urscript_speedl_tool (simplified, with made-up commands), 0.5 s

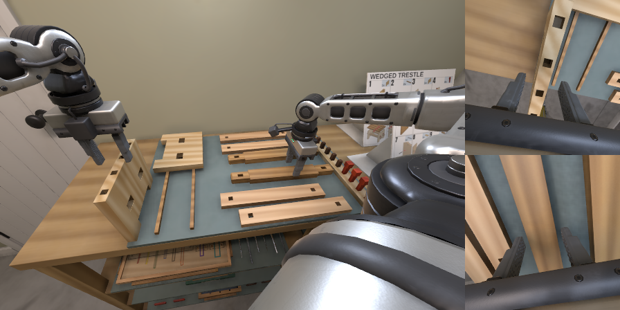R 204 406 424, 0 100 0, -12 0 99, 55. L -269 256 296, 0 100 0, 99 0 15, 50. Base. Camera 461, 0 64 76, 100 0 0

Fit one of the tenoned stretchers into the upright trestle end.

right: speedl(in_tool([-0.001, -0.003, 0.051, 0.00, -0.02, 0.00]), a=5)
right: rq_move(128)
left: speedl(in_tool([0.000, 0.000, 0.000, 0.00, 0.00, 0.00]), a=5)
left: rq_move(139)
set_base([0.000, 0.000, 0.000])
